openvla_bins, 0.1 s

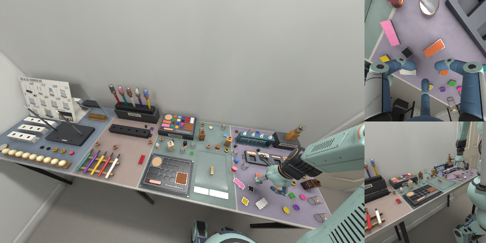R 410 299 596, -1 66 75, 100 0 1, 42, tips 0 -29 133, 25 15 132, -25 15 133. Base. Camera 713, 0 -66 -75

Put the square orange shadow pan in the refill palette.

145 133 128 128 129 129 75 128 128 128 128 128 128 128 128 128 128 128 128
